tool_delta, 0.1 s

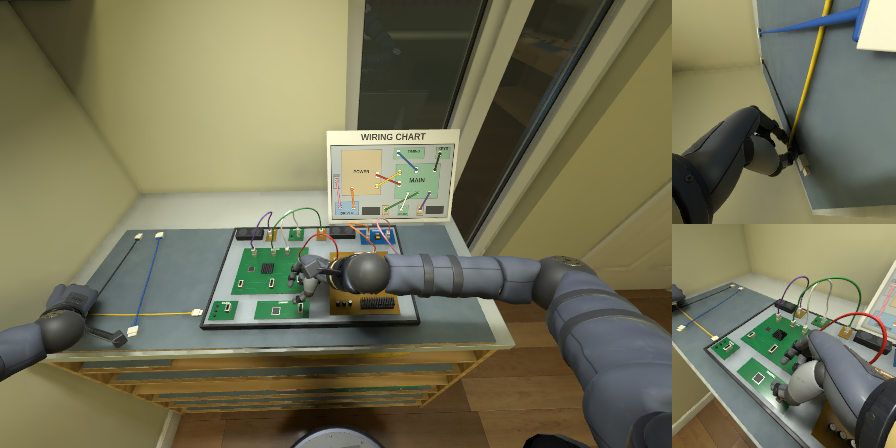R -97 527 301, -55 81 -21, -36 0 93, 17, tips 15 24 124, 16 69 125, 6 43 74, -10 40 66, -22 39 60. L -657 600 281, -79 62 -4, 5 0 -100, 3, tips 15 -33 124, 18 -60 126, 6 -44 71, -10 -40 63, -21 -40 57. Base. Camera 626, 0 71 70, 100 0 0

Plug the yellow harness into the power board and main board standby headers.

R500500500500500500499t500500500i500500500m500500499r500500500l500500500 L490499496495504500497t502483495i502521492m500500498r500500498l501499498
